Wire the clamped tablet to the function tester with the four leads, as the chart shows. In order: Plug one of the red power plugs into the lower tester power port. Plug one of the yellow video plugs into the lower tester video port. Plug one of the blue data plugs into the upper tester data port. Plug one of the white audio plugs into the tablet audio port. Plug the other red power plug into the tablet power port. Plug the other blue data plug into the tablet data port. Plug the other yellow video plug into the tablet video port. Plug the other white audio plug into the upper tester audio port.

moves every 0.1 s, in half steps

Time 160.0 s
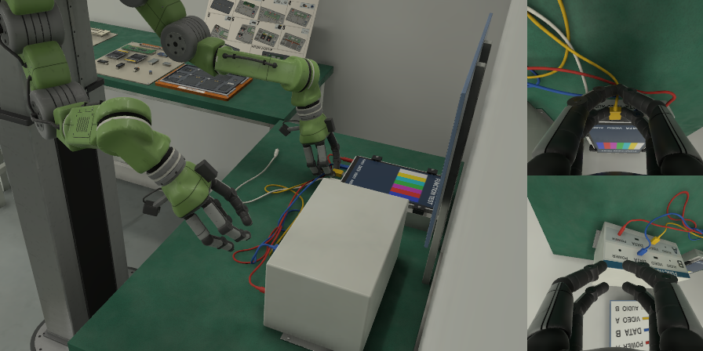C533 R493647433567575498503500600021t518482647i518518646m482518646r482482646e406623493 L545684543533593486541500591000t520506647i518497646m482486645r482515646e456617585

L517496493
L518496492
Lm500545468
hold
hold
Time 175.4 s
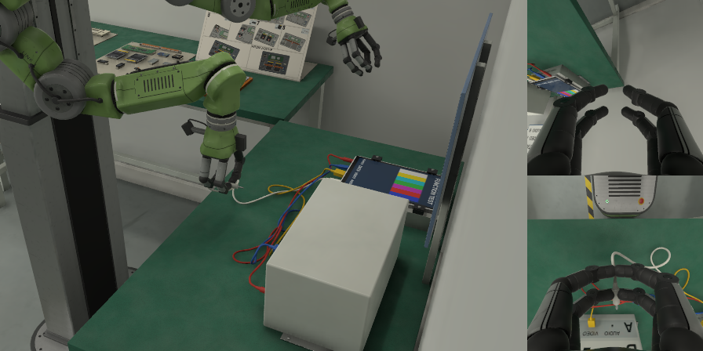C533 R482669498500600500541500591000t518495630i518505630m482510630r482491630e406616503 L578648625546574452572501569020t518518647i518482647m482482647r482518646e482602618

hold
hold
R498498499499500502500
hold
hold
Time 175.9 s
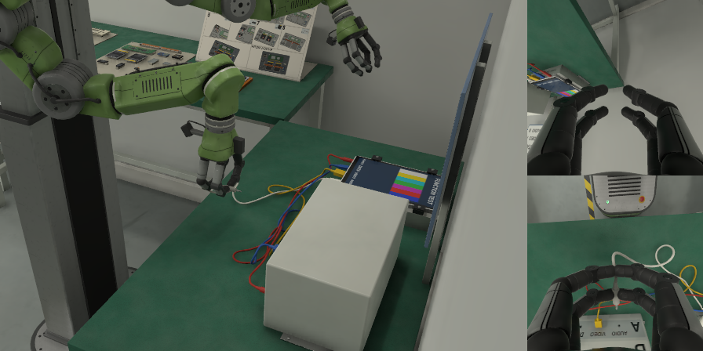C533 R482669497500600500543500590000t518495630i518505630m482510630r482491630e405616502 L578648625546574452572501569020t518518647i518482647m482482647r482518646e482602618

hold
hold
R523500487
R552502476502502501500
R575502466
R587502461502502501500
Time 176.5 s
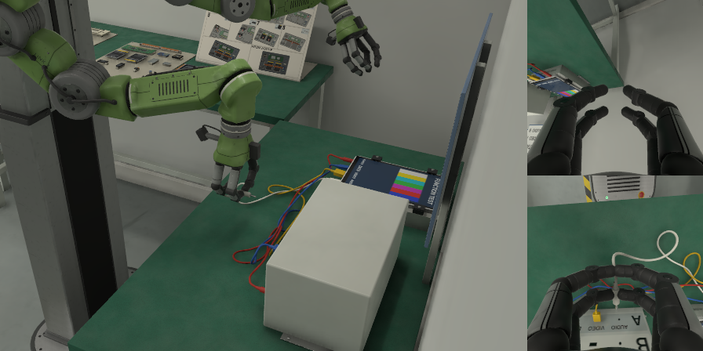C533 R492670493499600501544500590000t518495630i518505630m482510630r482491630e417615501 L578648625546574452572500570020t518518647i518482647m482482647r482518646e482602618

R581502464502502501500
R565502469500502500500
R549504477
R536506481
R531508485
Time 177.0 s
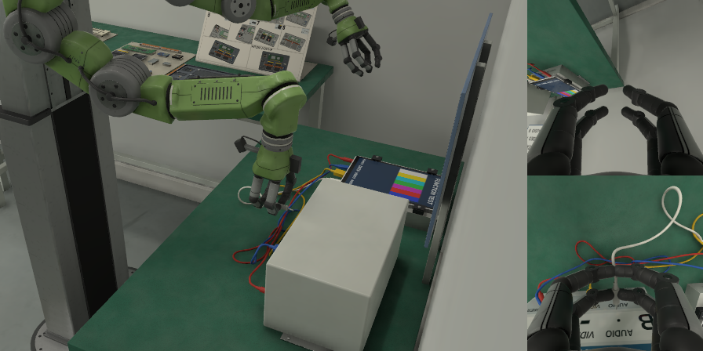C533 R510672485497600501545500589000t518495630i518505630m482510630r482491630e435611497 L578648625546574452572501569020t518518647i518482647m482482647r482518646e482602618

R528510486
R516506491
hold
hold
hold
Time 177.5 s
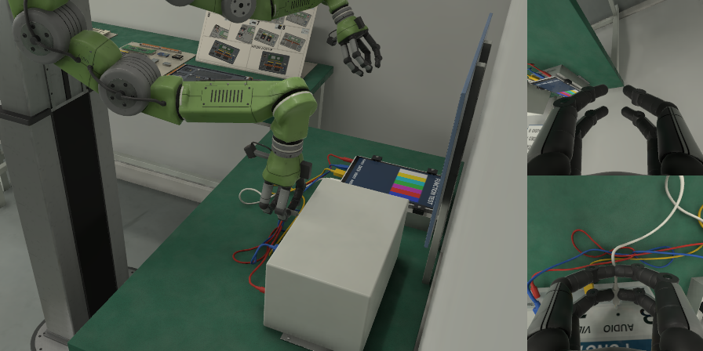C533 R514673483498600501545500589000t518495630i518505630m482510630r482491630e439610496 L579648625546574452572501569020t518518647i518482647m482482647r482518646e482602618

hold
hold
hold
hold
hold
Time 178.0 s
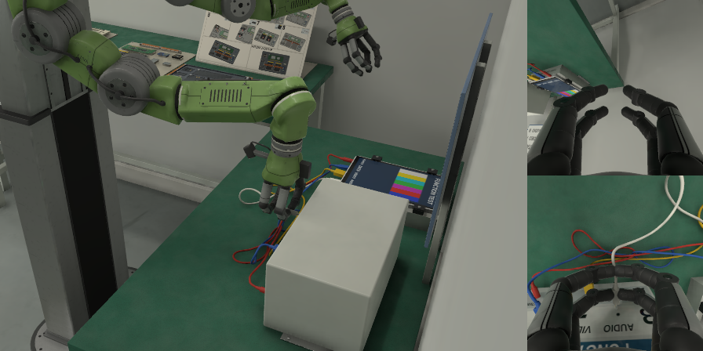C533 R514673483498600501545500589000t518495630i518505630m482510630r482491630e439610496 L578648625546574452572501569020t518518647i518482647m482482647r482518646e482602618

hold
R497500501
hold
hold
R498498499
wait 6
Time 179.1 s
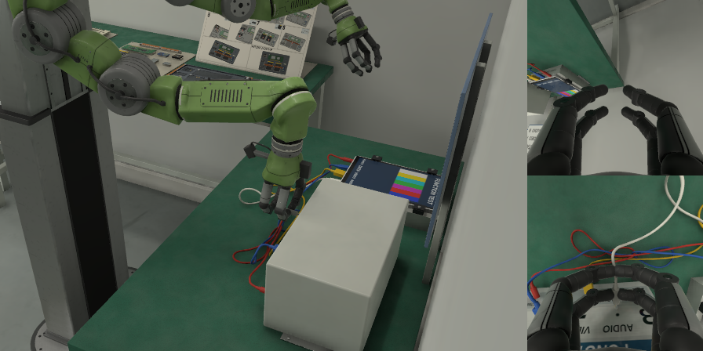C533 R514673483498600501545500589000t518495630i518505630m482510630r482491630e439610496 L578648625546574452572501569020t518518647i518482647m482482647r482518646e482602618

R504494497
R510492494502500501500
R510496494e519498494
R507502495
R506504494
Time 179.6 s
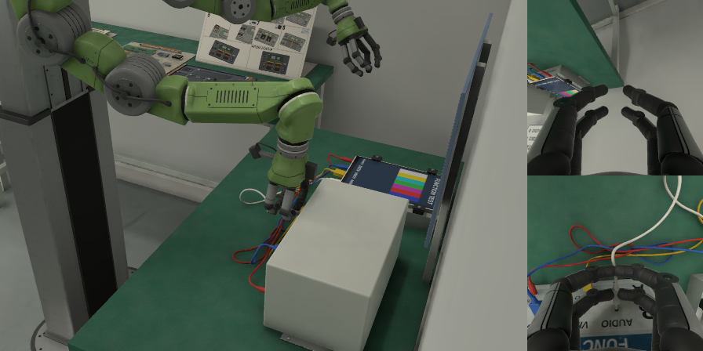C533 R517673482497600502545500589000t518495630i518505630m482510630r482491630e442609495 L578648625546574452572500569020t518518647i518482647m482482647r482518646e482603618

R506500494
R505500496
R506498494m500471477
hold
hold
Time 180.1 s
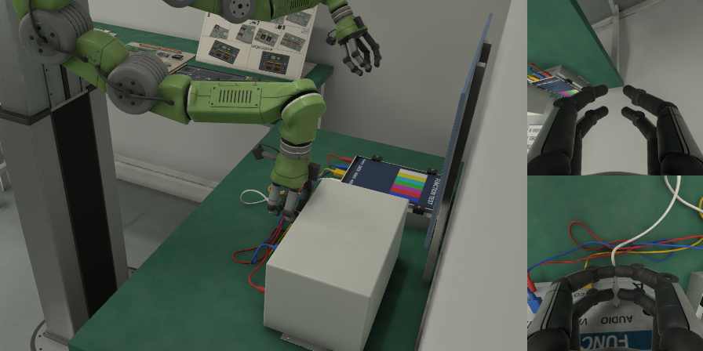C533 R518673482497600502545500589000t518495630i518505630m482510630r482491630e444609494 L578648625546574452572500569020t518518647i518482647m482482647r482518646e482602618

R502498496
hold
hold
hold
R502498496
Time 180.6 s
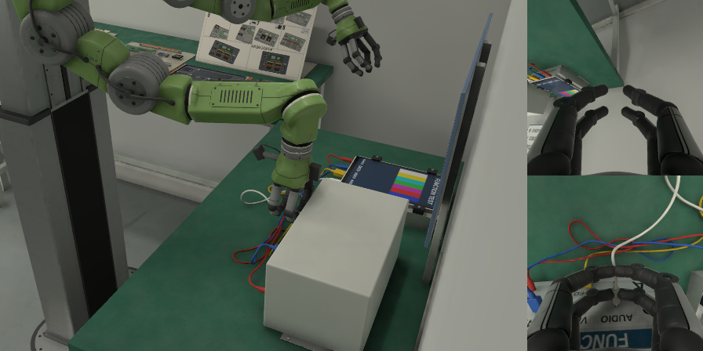C533 R518673482497600502545500589000t518495630i518505630m482510630r482491630e444608494 L578648625546574452572501569020t518518647i518482647m482482647r482518646e482602618

R506498494
R511498492
R514498491
R516496491r500529476
R519496490
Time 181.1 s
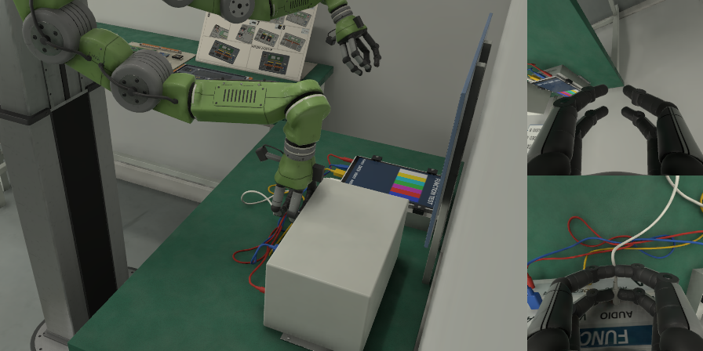C533 R520673481497600502545500589000t518495630i518505630m482510630r482491630e446607494 L578647625546574452572500569020t518518647i518482647m482482647r482518646e482602618

R515498490
hold
hold
R513496493500502500500
hold
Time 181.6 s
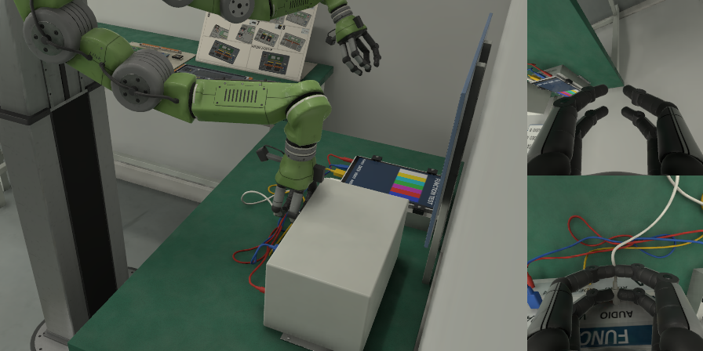C533 R520673481497600501545500589000t518495630i518505630m482510630r482491630e447607494 L578647626546574451572500569020t518518647i518482647m482482647r482518646e482602618

hold
R505496496
R498496499
R495496502
R492496502
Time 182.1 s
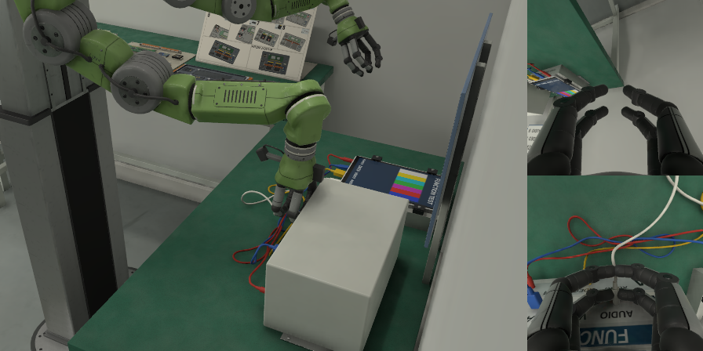C533 R520673481497600501545500589000t518495630i518505630m482510630r482491630e445608494 L579648625546574452572501569020t518518647i518482647m482482647r482518646e482602618

hold
R493498501
R493498501
hold
Rm500471476
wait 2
